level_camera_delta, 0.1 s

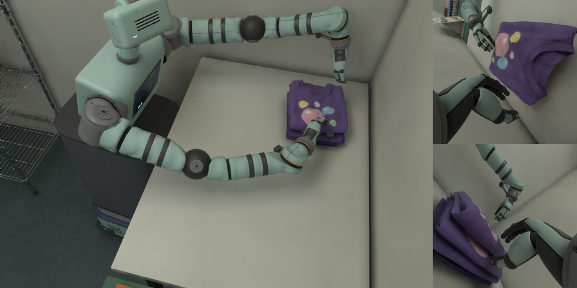R 348 945 802, 55 65 52, 33 -75 58, 41, tips 12 13 105, 18 66 106, 3 67 105. L 449 878 1005, 44 87 23, 14 -32 94, 34, tips 12 -16 105, 18 -62 106, 3 -62 105. Base. Camera 1018, 0 79 62, 100 0 0

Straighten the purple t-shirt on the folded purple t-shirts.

R499500501502500499495t500504500i500497500m500499500 L500500500500500500499t500500500i500501500m500500500 B500500500
